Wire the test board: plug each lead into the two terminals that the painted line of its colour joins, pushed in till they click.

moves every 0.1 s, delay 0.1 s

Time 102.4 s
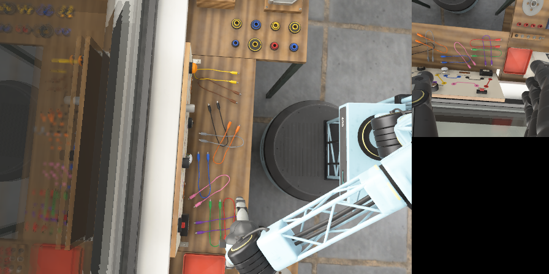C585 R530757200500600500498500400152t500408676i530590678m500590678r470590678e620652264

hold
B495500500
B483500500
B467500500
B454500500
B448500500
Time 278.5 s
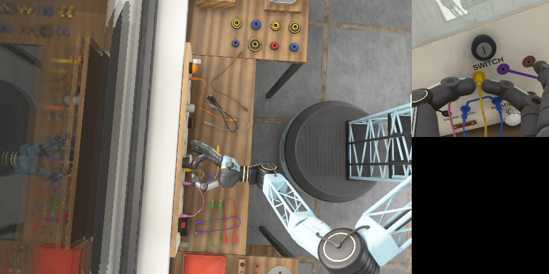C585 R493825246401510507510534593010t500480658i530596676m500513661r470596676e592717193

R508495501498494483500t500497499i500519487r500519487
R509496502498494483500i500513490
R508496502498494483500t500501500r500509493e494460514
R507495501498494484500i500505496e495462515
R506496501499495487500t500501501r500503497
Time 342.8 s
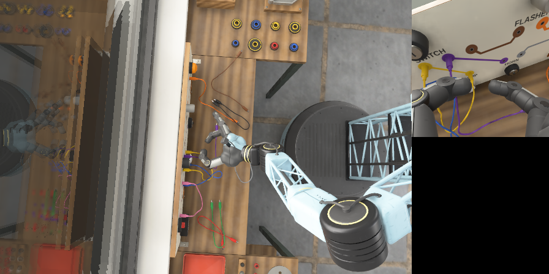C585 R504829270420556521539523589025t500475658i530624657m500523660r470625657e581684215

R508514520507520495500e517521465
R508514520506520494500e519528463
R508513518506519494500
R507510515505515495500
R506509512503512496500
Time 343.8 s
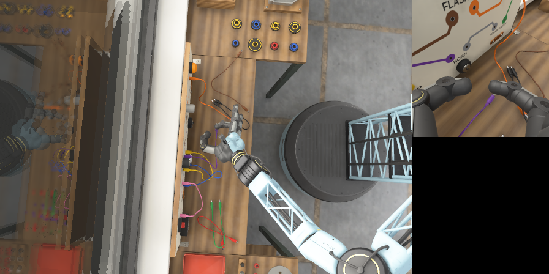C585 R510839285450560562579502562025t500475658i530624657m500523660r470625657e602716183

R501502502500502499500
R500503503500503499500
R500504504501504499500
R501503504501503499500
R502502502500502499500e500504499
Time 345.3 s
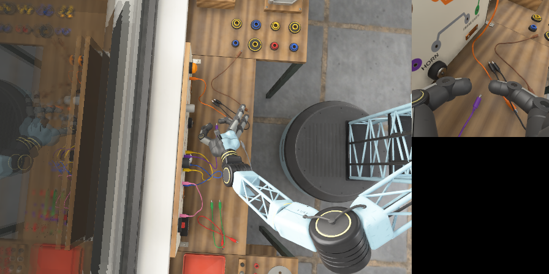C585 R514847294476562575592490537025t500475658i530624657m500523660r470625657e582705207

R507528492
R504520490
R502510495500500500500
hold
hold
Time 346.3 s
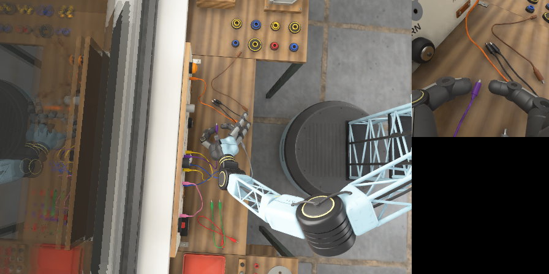C585 R517861290483562577594488531025t500475658i530624657m500523660r470625657e577715215

R501508498
R501503500
hold
hold
hold
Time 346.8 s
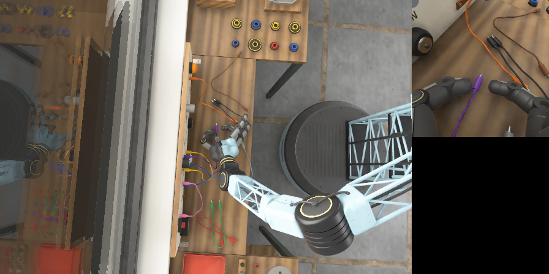C585 R517864289482562576594489531025t500475658i530624657m500523660r470625657e578718214

R499506500
R499512500500500499500t500502500m500498500
R499510500t500505500m500495500
R500504500t500505500
Rm500495500
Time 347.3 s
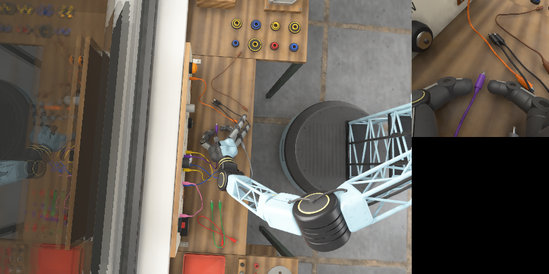C585 R517867289483563576594488531019t500477658i530624657m500520660r470626655e577720216

Rt500503500m500495500
Rt500503500m500495500
Rt500503500m500495500
Rt500504500m500495500
Rt500504500m500495500
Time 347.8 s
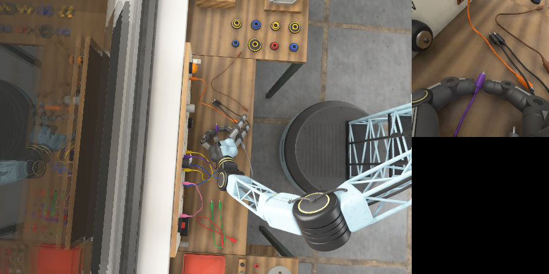C585 R517867289483563576594487531009t500481658i530624657m500513660r470626655e577720216

Rt500504500m500498500
R501501500t500502499i500498502m500494497r500497503
R501494500t500503498i500496504m500493496r500495504
R501486500t500503498i500495504m500492496r500495505e503488493
R500481500t500504498i500494505m500492496r500495504e502484492
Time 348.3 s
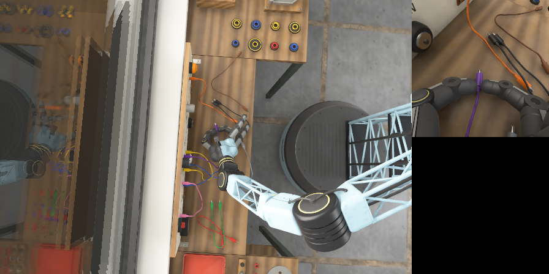C585 R517865289483563576594487531004t500483658i530622659m500510660r470623659e577719216

R500482500t500505497i500494505m500491495r500494505e501485495
R500489501t500506497i500493505r500493505
R500497501i500492506m500490495r500492506
Rt500507496i500493505m500489494r500492506
Rt500508496i500492505m500488494r500492505
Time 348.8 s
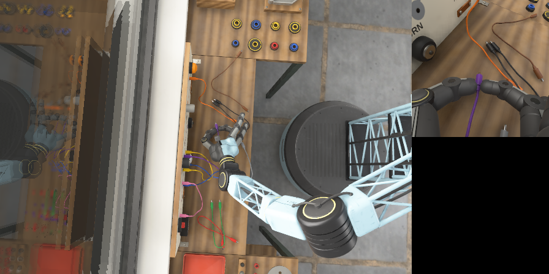C585 R517859289483563576594488531004t500483658i530612667m500510660r470614666e578713214

Rm500487493r500493504
Rt500509495i500494503m500487492r500494503
Ri500494503m500486492r500493504
R499498500501496500500t500510494i500493504m500485491r500492504
R497496500502491501500i500493504r500492504
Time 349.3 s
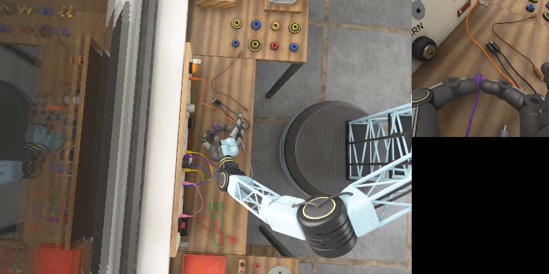C585 R517859289482562576594488532004t500483659i530603672m500510661r470603672e578714214

R495494499503486501500
R494492500504483502500t500511494i500496502m500484490r500496502
R493492500504481502500t500511493i500497501m500483489
R494492500504481503500t500512493i500498500m500482488r500499501e543535449
R495493500503485502500i500501499m500481488r500501500e540537459
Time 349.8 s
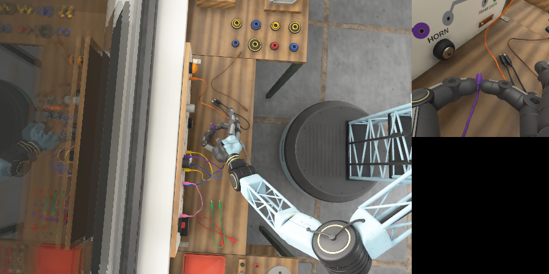C585 R513856289460558571582488556004t500483659i530595676m500510661r470596676e589720198

R497495500502491501500t500513492i500504498m500481487r500503499e531531472
R497497500502494501500i500503499e524525481
R498499500501494502500t500510494i500500501m500485491r500499500e524528483
R499497500501494501500i500498501
R501496502502495501500i500497501m500484490r500498501e511511493
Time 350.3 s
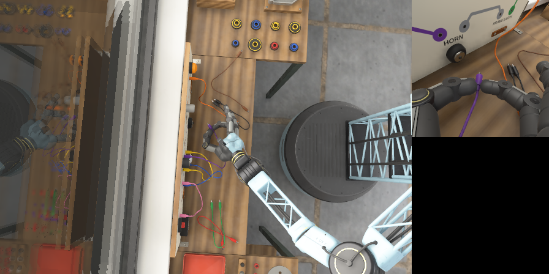C585 R511854288448555565572488568004t500483659i530598675m500510661r470597675e605735183

R499497501502495501500m500485491r500499501e490488506
R496498500501493501500t500512493m500482489e477473514
R496499499501491501500t500514491m500479486r500499500e474471518
R496497498501489502500t500516490m500477484e474475521
R495495499501488503500t500517489m500475482
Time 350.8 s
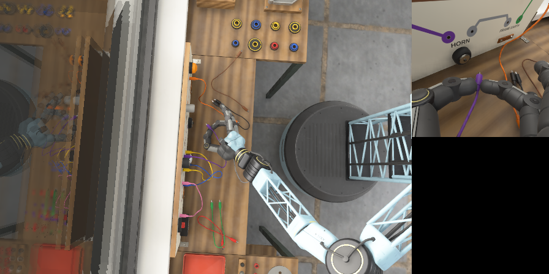C585 R510852288439551560563487576004t500483659i530595676m500510661r470595676e601731186

R495494500502485503500t500518488i500501500m500474481r500501499
R494494500502482503500t500519488i500502500m500473481r500502499
R493493500502481504500m500472480
R493493501501481504500t500519487m500472479e488504515
R493493500501480504500e490509514
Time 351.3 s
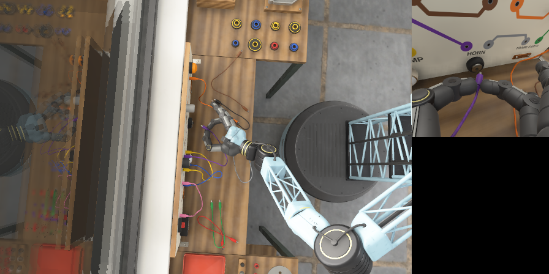C585 R506849287421545541539487591003t500483659i530597676m500510661r470596675e592725194

R492493501501481504500t500520486m500471478e491513514
R488494502501483504500
R484496503501486503500t500521485i500499500m500470477r500499501
R480498502501491502500
R482500502t500519487i500498500m500472480r500498501e495506509
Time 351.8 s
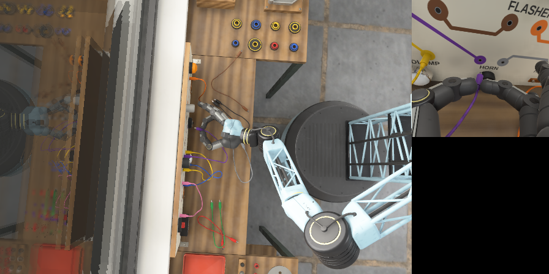C585 R499846287410540517512487598003t500483659i530596676m500510661r470596676e587731202

R490501501500499501500t500517488i500497501m500475482r500497501e498504504
Rt500514490i500497501m500479486r500497501e499502502
R500499501t500511493i500497501m500484491r500497501
Ri500499500r500499500
Rr500501500
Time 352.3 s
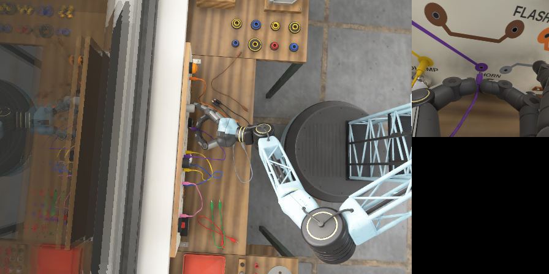C585 R496846287409539515511487599003t500483659i530593677m500510661r470593677e585732204

Ri500502500
hold
R499500501
R495499503500500499500
R492499504
R492498503
